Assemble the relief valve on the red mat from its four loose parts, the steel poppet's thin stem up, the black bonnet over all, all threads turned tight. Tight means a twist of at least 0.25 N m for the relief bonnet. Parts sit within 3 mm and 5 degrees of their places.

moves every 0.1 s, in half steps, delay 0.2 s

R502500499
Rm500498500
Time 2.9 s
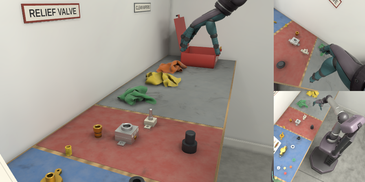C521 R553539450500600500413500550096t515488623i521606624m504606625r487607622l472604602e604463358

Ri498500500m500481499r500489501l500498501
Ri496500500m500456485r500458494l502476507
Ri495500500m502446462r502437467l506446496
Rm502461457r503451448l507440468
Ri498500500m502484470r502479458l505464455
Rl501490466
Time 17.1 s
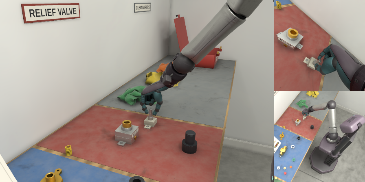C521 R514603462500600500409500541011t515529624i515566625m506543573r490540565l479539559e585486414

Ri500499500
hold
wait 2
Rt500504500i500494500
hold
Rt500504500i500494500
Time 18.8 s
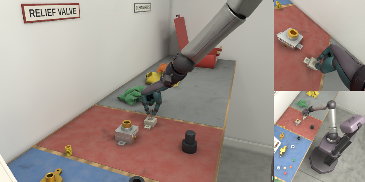C521 R513603462500600500409500541002t515533624i516556626m506543574r490540565l479539559e585486414

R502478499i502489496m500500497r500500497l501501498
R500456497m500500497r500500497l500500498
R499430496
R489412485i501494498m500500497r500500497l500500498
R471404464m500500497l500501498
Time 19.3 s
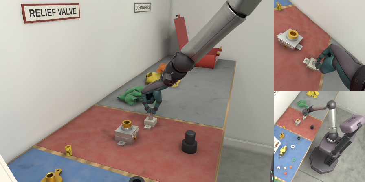C521 R513601462500600500409500541000t515538623i517550624m507543569r490540561l479540555e585485413

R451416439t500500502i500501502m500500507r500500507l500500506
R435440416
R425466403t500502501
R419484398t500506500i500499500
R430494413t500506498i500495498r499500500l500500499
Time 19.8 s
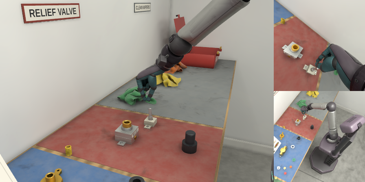C521 R507585455500600501409500541000t515538625i517551626m507543572r491540565l479539558e581476398

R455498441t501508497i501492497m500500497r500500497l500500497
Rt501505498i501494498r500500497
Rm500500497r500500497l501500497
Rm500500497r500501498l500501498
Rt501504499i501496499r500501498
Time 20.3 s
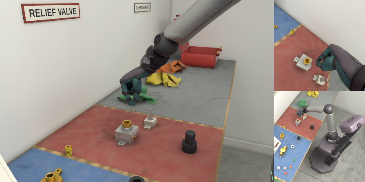C521 R495583440500600501409500541000t515540624i517551625m507543572r490540564l478539557e574474389

Rm500500498
R511502512497500500500t500501499i500499500m499500500
R521508529494500499500t500493500i499508501m500500503r500500502l500500502
R533514550489500498500t500486500i498517501m500500505r500499504
R541520564485500496500t500486500i498518500m500500505r500499504
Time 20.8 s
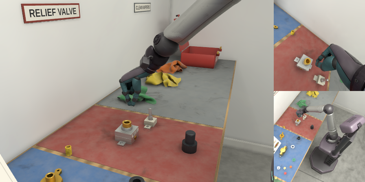C521 R495583440500600500409500541000t515539625i517551626m506544569r490541561l478540555e574474389

R547522572482500496500t500491500l500500502
R549524575480500497500m500500501
R552524579480500497500l501499502
R552526579480500497500
R550532573483500497500
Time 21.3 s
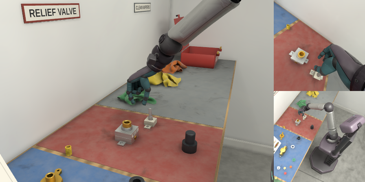C521 R502587451502600491409506541017t515525624i515569626m506543575r490540566l478540558e576478399

R547544562
R536552540494500499500
R523558518t500501500
R513554501
R507548493
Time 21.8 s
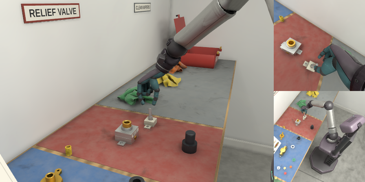C521 R511593464504598481409512540018t515524624i515569626m506543575r490540566l479539560e577486411

R505534494
hold
hold
R500502497
hold
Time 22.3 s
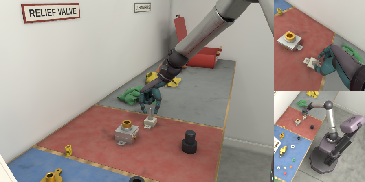C521 R513603465504598480409512540017t515525624i515569626m506543575r490540566l479539560e578490416

hold
Rt500503500i499497500
Rt500505500i500494500
Rt500505500i500494500
Rt500505500i501494500
Rt500504500i501494500
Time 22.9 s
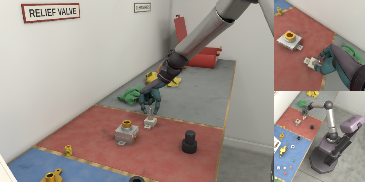C521 R513603464504598480409512540014t515526625i515568626m506543574r490540566l479539560e578490416

Rt500505500i501494500
Rt500505500i500494500
Rt500505500i500493500
Rt501504499i501494498
Rt501509497i502490496m500500497r500501498l500500498
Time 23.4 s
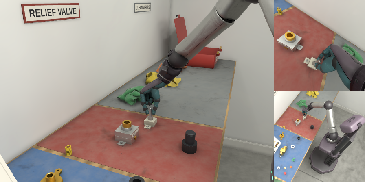C521 R513603464504598480409512540002t515534625i516558626m506543574r490540566l479539560e578490416

Rt502515494i503486493r500500497
R502488499m500500497l501500497
R502472499503500500500t501516495i502484495m500500497r500500497
R499446496506500501500t501515495m500500497r500500497l501500498
R499420491510500503500i502484494m500500497r500500497l500500498
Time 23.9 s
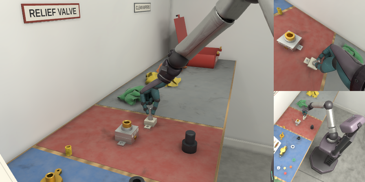C521 R513603464504598480409512540000t515535624i517557625m506543571r490540563l479539557e578490416

R485406472512500503500
R467404450514498502500m500500497r500500497l500500498
R445424424514498502500
R431452404515498504500m500500497r499501498l500501498
R424476392515500504500
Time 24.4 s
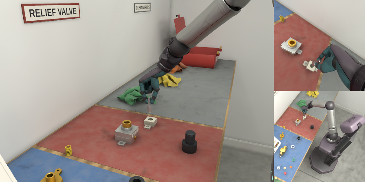C521 R511589461503599486409508540000t515535624i516557626m506544567r491540559l479539554e579481406

R422490389515500504500m500501498r499501499l500501498
R430494400514500502500
R442498416511498502500m500501498r500501499l500501499
R462498444
R479498468504500502500
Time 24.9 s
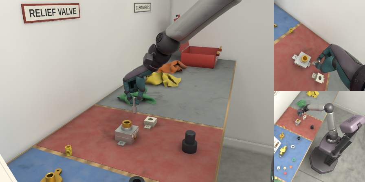C521 R498583444501600495409503540000t515535624i516557626m506544564r490541557l478541552e575475392

Rr500502499
hold
R502498499
hold
hold
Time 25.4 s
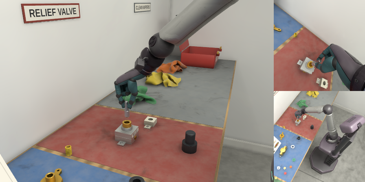C521 R491583435500600500408500540000t515535624i516557626m507545563r490543556l478542551e572474387

hold
hold
R503498500
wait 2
R504510499504500505500
R504518499506500508500
R506526498504500509500
R504528499
R503534498
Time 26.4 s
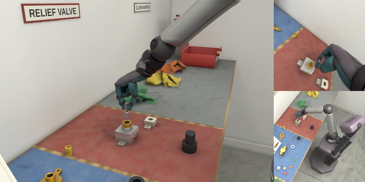C521 R491585435498600502408497540000t515535624i516557626m507545563r490543556l478542551e573475389

R502536499501500502500
R502538499
R503534500
R502524499
hold
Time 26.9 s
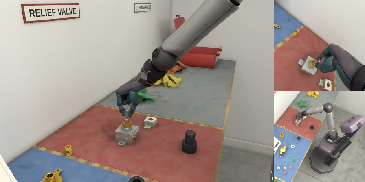C521 R491592435496600502409495540000t515535624i516557626m507545563r490543556l478542551e574478396

hold
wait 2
Rt501507498i501492497
Rt500499500i500499500
Rt500498500i500502500
Rt500496500i499504500
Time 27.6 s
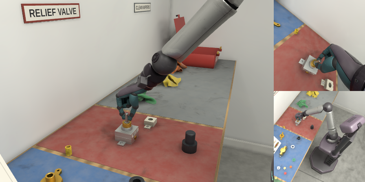C521 R491595435496600502409495540001t515535624i516557626m507545563r490543556l478542551e573479399

Rt500490500i499511499m500500502r500499502l500499501
Rt500488500i499513499m500497504r500497503l500499504
Rt501493500i500509500m500500505r500499505l500499503
Ri500503500m500498505r500499503l501499505
Rm500500506r500500502l500500503
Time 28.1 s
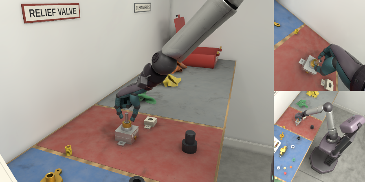C521 R491595435496600502409495540018t514523624i515569625m507543566r490541558l478540554e573479399

Rm500500506r500500502l500500503
R503490500r500500502
R503476500r500500502
R494458495r500500502l501500501
R475440486r500500502
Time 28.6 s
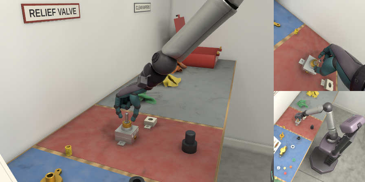C521 R491594435496600502409495540019t515523624i515571625m507543573r490541563l478540558e573479399

R446440470r500500502
R414458453499500498500l500499501e426500411
R388478440e403518410
R373492434499500496500e394532411
R368498430e395542416
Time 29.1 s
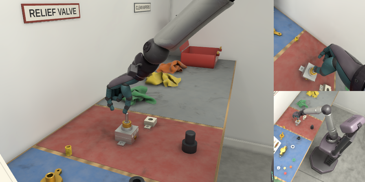C521 R482585431496600502409496540019t515523624i515571625m507544574r490541565l478539559e569476388

R370506429500500497500
R374522431499500498500
R382542435499502498500
R403560447499502498500
R434568464499500498500
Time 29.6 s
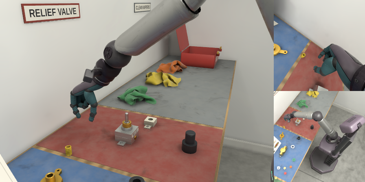C521 R456587417499600501409498540019t515523624i515571625m507544574r490541565l478539560e548484372

R465558479499500498500
R486536491
hold
hold
hold
